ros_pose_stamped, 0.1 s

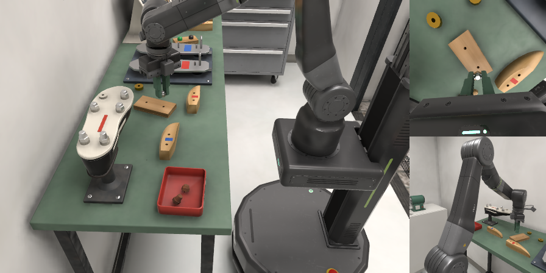R 543 -11 70, 1 0 -100, -73 -69 -1, 16. Base. Camera 389 794 595, 2 -76 -65, -100 -5 2
pose: {position: {x: 0.5430, y: -0.0111, z: 0.0702}, orientation: {x: -0.919, y: 0.395, z: -0.004, w: 0.002}}
gripper: {position: 0.0157}
base: {forward: 0.0000, left: 0.0000, turn_left: 0.000}

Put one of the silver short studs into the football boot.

pose: {position: {x: 0.5466, y: -0.0069, z: 0.1226}, orientation: {x: -0.938, y: 0.346, z: 0.001, w: 0.002}}
gripper: {position: 0.0000}
base: {forward: -0.0002, left: 0.0000, turn_left: 0.000}
